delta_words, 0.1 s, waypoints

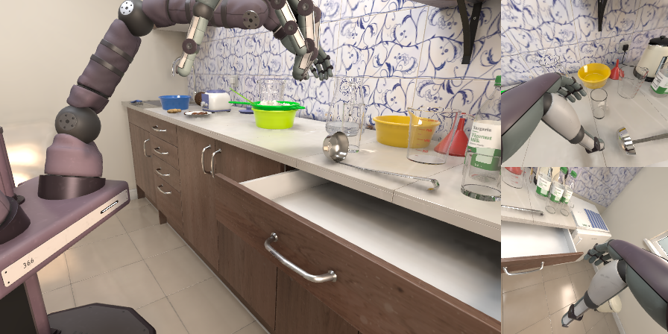R -12 -6 358, 0 100 0, 99 0 -17, 114, tips 15 -24 137, 21 109 141, 4 109 141, -13 110 136, -28 111 118. L 197 5 919, 35 88 -32, -73 4 -68, 94, tips 15 13 139, 21 -97 140, 4 -96 140, -12 -97 136, -27 -100 121. Camera 1140, 0 30 95, 100 -1 0

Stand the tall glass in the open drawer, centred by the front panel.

R right 0 L right 100 down 20 away 20 tipnear 5 ccw 10 tipright 2 close 1t500500501i500501501m500499500r500500500
